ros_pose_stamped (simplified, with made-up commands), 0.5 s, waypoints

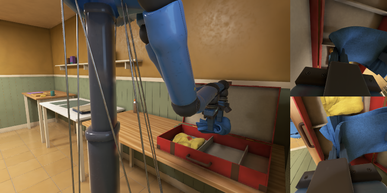R 432 209 999, 13 16 -98, 64 74 20, 10. L 546 338 1002, -7 -12 -99, -66 -74 14, 9. Base. Camera 45 -615 1308, 1 99 -16, 100 -1 0
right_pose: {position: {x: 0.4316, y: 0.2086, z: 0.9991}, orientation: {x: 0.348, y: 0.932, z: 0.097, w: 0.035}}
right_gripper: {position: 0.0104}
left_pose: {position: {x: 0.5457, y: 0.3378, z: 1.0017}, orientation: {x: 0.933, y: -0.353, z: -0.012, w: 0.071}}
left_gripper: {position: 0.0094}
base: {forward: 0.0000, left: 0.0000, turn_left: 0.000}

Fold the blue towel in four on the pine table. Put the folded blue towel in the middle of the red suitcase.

right_pose: {position: {x: 0.4308, y: 0.2091, z: 0.9994}, orientation: {x: 0.351, y: 0.931, z: 0.095, w: 0.034}}
right_gripper: {position: 0.0053}
left_pose: {position: {x: 0.5453, y: 0.3386, z: 1.0019}, orientation: {x: 0.932, y: -0.355, z: -0.010, w: 0.070}}
left_gripper: {position: 0.0058}
base: {forward: 0.0259, left: -0.0229, turn_left: -0.002}
